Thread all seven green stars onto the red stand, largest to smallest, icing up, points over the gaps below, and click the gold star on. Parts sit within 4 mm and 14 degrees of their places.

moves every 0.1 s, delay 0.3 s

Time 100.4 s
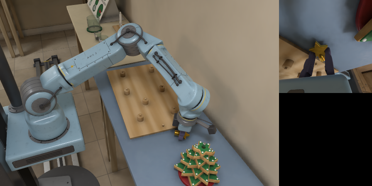C539 R537678399493600503484502401026e491611460

R502487494504494485500
R502485492504493485500
R502484490505493485500
R502483489505494485500
R501481489505494484500
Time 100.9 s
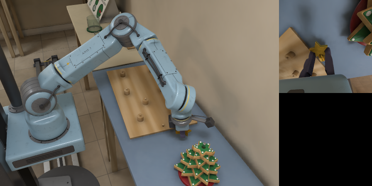C539 R538672396519597512498513401026e486600457

R501480488505494485500
R501479487505494485500e492482476
R501479487505493485500
R501479487504493485500
R500478486505494485500
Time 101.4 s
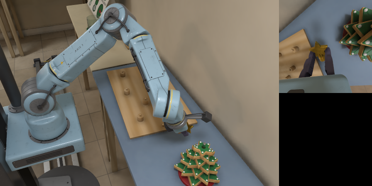C539 R538662390543587525514520403026e481588445

R500478486505494485500
R500478485505493485500
R500478486505493485500
R500479486505494485500
R499480487505494485500
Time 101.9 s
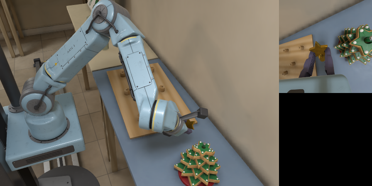C539 R539651383562569538532522408026e476579431

R500481488504494485500
R500482488504494485500
R499483489505493485500
R499484490505493485500
R499485491505494485500
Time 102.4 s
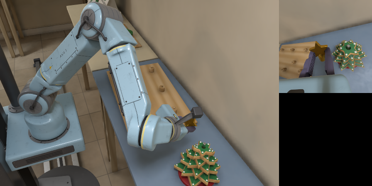C539 R539640376573546551549518414026e472575415

R499488493505494485500
R499490493505493485500
R499493495505493485500
R499496497504494485500
R499501498503495488500
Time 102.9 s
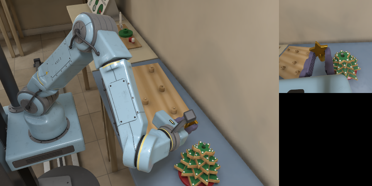C539 R538632371575520563563510423026e469576400

R500506499503497492500
R500506499502498496500
hold
hold
hold
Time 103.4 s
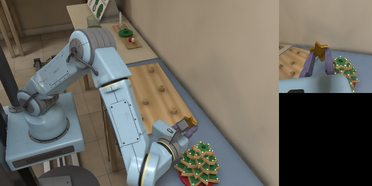C539 R538632370571500570570500429026e469581389

R508501496
R516503492
R521504490
R521503489501501500500
R521502489
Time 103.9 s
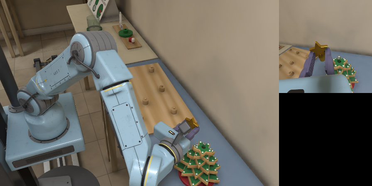C539 R540633369571500571571500429026e470582387

R519503490501500501500
R511501494
R503500498
hold
hold
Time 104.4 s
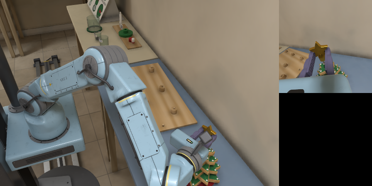C539 R551634363570500571571502430026e476591385

R497506500
R495511500
R496511500500501499500
R498508501
R499507500
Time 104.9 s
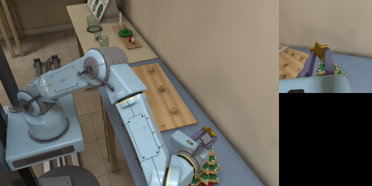C539 R550636363571500571571502429026e477592384

R500507500
R500505500
hold
hold
R500503499e503503502
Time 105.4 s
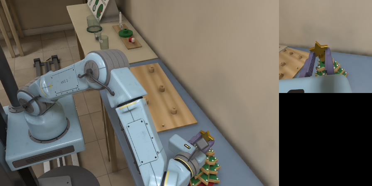C539 R549640363571499570570501429026e477593383

R500506499
R500508500
R500508500
hold
R500508499
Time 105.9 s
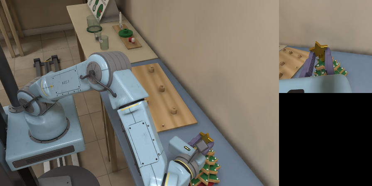C539 R549641363571499570570501429026e478594383

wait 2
R500505499
R500502499
R500500499
R500498499
R500497499500499501500
hold
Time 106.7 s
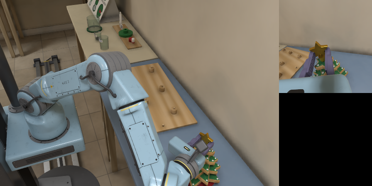C539 R549641363571499570570501429026e478595383

hold
hold
R500498499
R500499500501501500514
R500500500
hold
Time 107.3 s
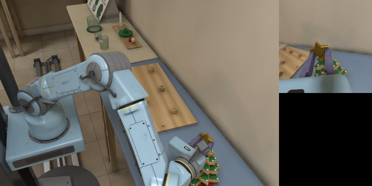C539 R549641363570500571571501430026e478594383

hold
R498501499
R494500492
R488498483
R480492475
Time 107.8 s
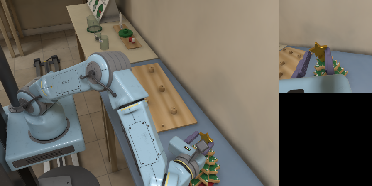C539 R549641363571499570570501429040e478594383

R475486473
R476479476
R483476483
R492483492
R497494497
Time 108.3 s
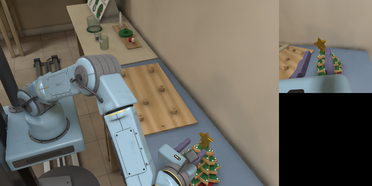C539 R540637352571499570570501429040e473593377

hold
hold
hold
hold
hold
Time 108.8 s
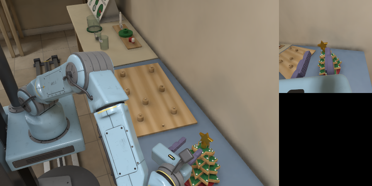C539 R537631349571500570570501429040e468589375

hold
hold
hold
hold
hold
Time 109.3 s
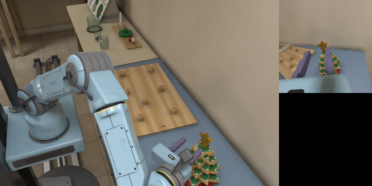C539 R537631349571499570570501429040e468589375

done
